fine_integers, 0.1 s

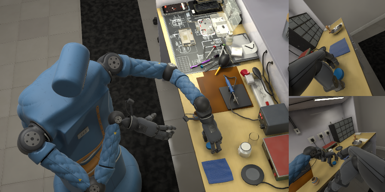R 450 180 181, 16 80 -57, 98 -19 0, 96, tips 17 -13 122, 29 106 123, 6 107 125, -18 107 121. L 640 284 16, 1 0 -100, -90 43 -1, 52, tips 16 -12 124, 27 -81 125, 6 -80 125, -13 -40 67. Camera 1028 -530 1527, -43 46 -78, 80 60 -9
45045,18001,18086,-18233,-14989,-9518,9600,1689,-1273,12193,2906,10601,12348,560,10706,12459,-1798,10688,12105,63973,28356,1611,-16768,26497,-35,5236,1621,-1169,12363,2663,-8070,12481,560,-8041,12472,-1311,-4043,6709

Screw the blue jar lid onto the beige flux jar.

45084,18005,18081,-18236,-14987,-9513,9600,1682,-1267,12195,2905,10594,12350,560,10697,12462,-1797,10676,12109,63910,28416,1475,-16777,26506,-40,4434,1722,-1669,12363,2663,-7570,12481,560,-7541,12472,-1315,-4042,6719
